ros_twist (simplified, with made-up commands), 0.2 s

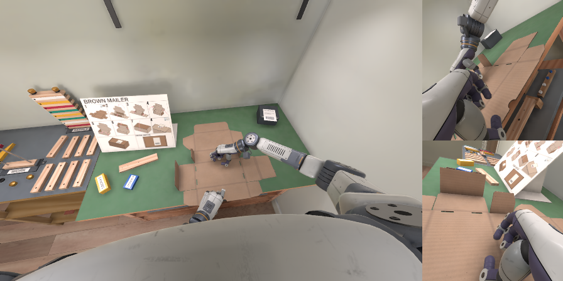R 453 -97 19, -28 37 -89, 47 86 21, 17, tips 17 24 106, 17 69 108, 6 43 74, -10 40 66, -21 39 60. L 265 -68 29, 32 -26 -91, -71 57 -41, 18, tips 17 -24 107, 17 -70 107, 7 -44 74, -10 -40 66, -21 -39 59. Base. Head -9 54. Camera 122 -11 704, 58 -9 -81, -15 -99 0

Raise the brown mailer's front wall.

right_twist: {linear: {x: 0.000, y: -0.007, z: -0.003}, angular: {x: 0.00, y: 0.00, z: 0.00}}
right_gripper: {position: 0.018}
right_thumb: {thumb_x: 0.000, thumb_y: 0.000, thumb_z: 0.000}
right_index: {index_x: 0.000, index_y: 0.000, index_z: 0.000}
right_middle: {middle_x: 0.000, middle_y: 0.000, middle_z: 0.000}
right_ring: {ring_x: 0.000, ring_y: 0.000, ring_z: 0.000}
right_little: {little_x: 0.000, little_y: 0.000, little_z: 0.000}
left_twist: {linear: {x: 0.003, y: -0.006, z: -0.012}, angular: {x: 0.00, y: 0.00, z: 0.00}}
left_gripper: {position: 0.017}
left_thumb: {thumb_x: 0.000, thumb_y: 0.000, thumb_z: 0.000}
left_index: {index_x: 0.000, index_y: 0.000, index_z: 0.000}
left_middle: {middle_x: 0.000, middle_y: 0.000, middle_z: 0.000}
left_ring: {ring_x: 0.000, ring_y: 0.000, ring_z: 0.000}
left_little: {little_x: 0.000, little_y: 0.000, little_z: 0.000}
cmd_vel: {linear: {x: 0.000, y: 0.000}, angular: {z: 0.00}}
head: {pan: 0.00, tilt: 0.00}
